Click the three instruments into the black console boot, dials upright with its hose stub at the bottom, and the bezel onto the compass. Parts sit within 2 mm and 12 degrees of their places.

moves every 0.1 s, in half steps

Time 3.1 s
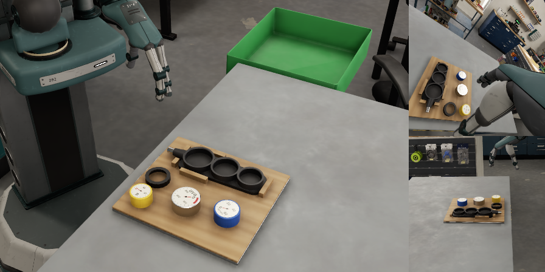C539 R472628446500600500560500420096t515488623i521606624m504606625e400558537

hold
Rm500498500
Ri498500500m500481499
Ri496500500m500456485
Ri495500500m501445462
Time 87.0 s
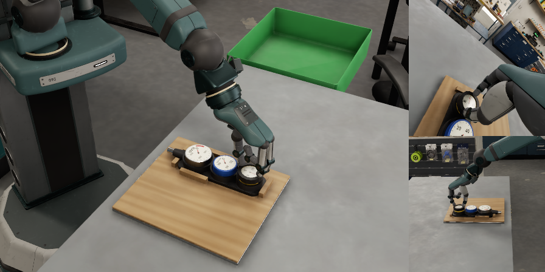C539 R520667432500600500573500432017t515524624i515569625m506543574e437581505

R499522502
R500528500
R500532500
R497536501i500502501
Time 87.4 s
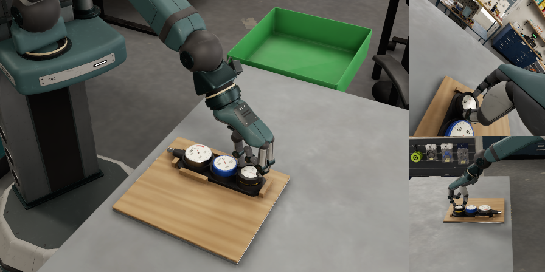C539 R520668431502600499573498432018t515522624i515567624m506543574e437582504

R497538501t500502500
Rt500506499i500498500m500500499
Rt501510498i501494499m500500497
Rt501512498i501492499
R497532501m500500498
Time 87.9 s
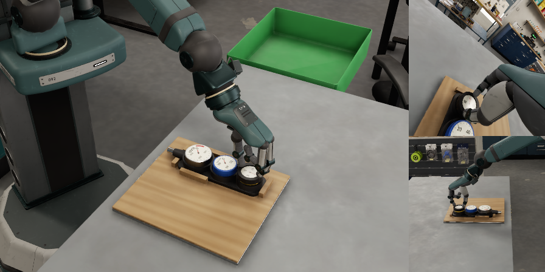C539 R520668431502600498573498431018t515522624i515567624m506543572e437582504

R497512501t501506499i501498500
R497492501t500496500i500507501m500500502
R497488501508510497500t500489500i500514501
R497490501512520490500t500488500m500500502
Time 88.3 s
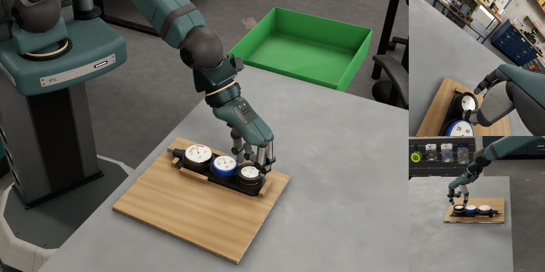C539 R520666432503600502569500428029t515517624i515577626m506543573e436581505

R496496500513526487500t500492500i500508500m500500502
R498500499512526486500m500500501
R498500499510524485500
R496500500510524485500
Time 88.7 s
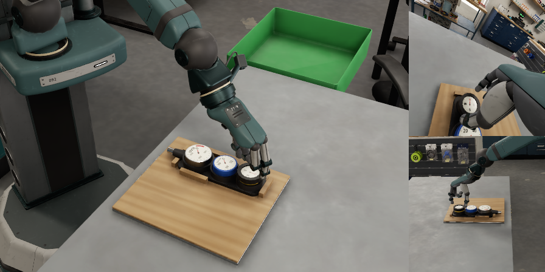C539 R520666432515598509554500416036t515512624i515582626m506543574e435580505

R496500500511524483500
R496502503509524482500
R497502501509524482500
R496504500508522484500
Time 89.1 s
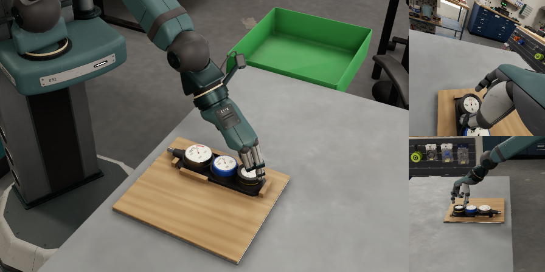C539 R520666432530595512538500407036t515511624i515582625m506543574e434578506

R497512501504512488500
R499520502
R500522500500500500500
R500516500
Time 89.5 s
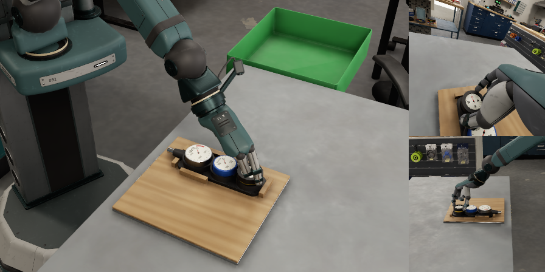C539 R520670432533593512535500406036t515511624i515582625m506543574e434579506

R500508500
hold
Rt500506500i500495500
hold
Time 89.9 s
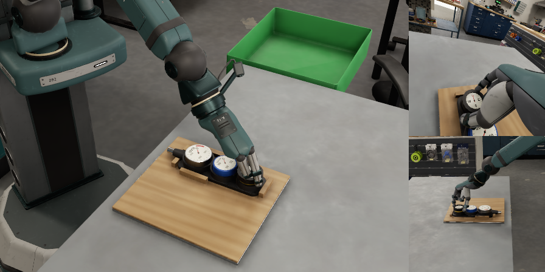C539 R520671433533593512535500406033t515514624i515580626m506543574e434579506

Rt500506500i500499500
Rt500504500i500502500
Rt500499500i500499500
Rt500502500i500494500m500500499
Rt501507499i501490499m500500497
Rt501510499i501489499
Rm500500497
R500498500t501511498i501488498m500500497
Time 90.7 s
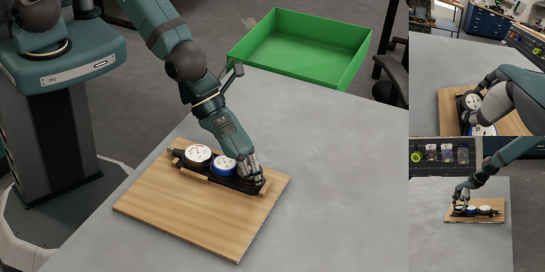C539 R520671433533594512535500406028t515518624i515577626m506543571e434579506

R500496500m500500497
R500494500m500500497
R498492499m500500497
hold
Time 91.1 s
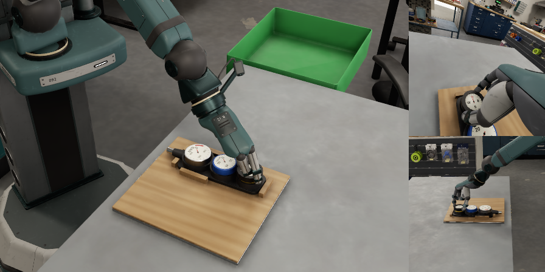C539 R520670432533594512535500406028t515518624i516577625m506544567e434579506

Ri501490499m500500497
hold
hold
R500502500t501511499m500501498
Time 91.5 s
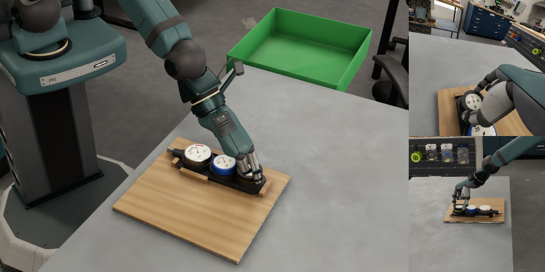C539 R520670432533594512535500406028t515518624i516577626m506544564e434579506

R500506500t500508499i500492499m500501499
R499506502t500503500i500497500
R499502502t500499500i500501500m500499501
Rt500496500i500503500
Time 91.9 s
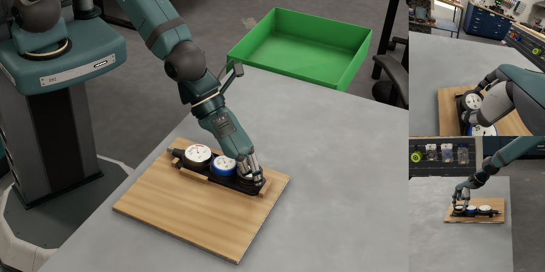C539 R520671433533593512535500406029t515517624i515579626m506544564e434579506

Rt500495500i500504500
hold
Rt500497500m500500502
Rm500500506
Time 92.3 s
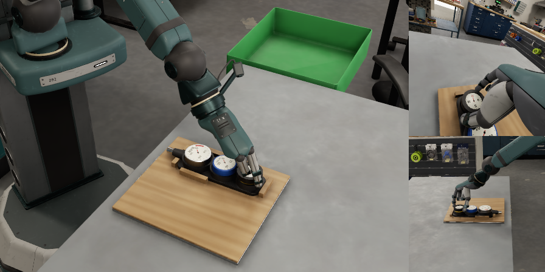C539 R519671433533594512535500406035t515513624i515582626m506543565e434579506

R500498500m500500506
R500482500m500500506
R500466500499498502500t500493500i500506500m500500504
R499458502497490510500t500482500i500517500m500500503
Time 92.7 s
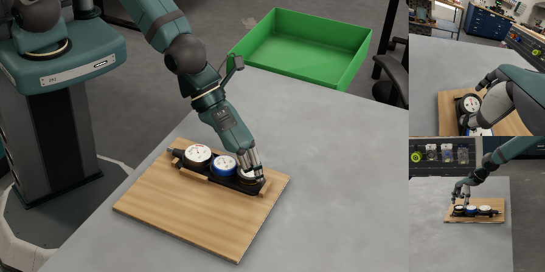C539 R519666433532594512536500407041t515508624i515586626m506543573e433578507

R501456503494480517500t500477499i500521498
R499458506491476518500i500515497
R495460509491476518500
R491460513491474518500m500500501
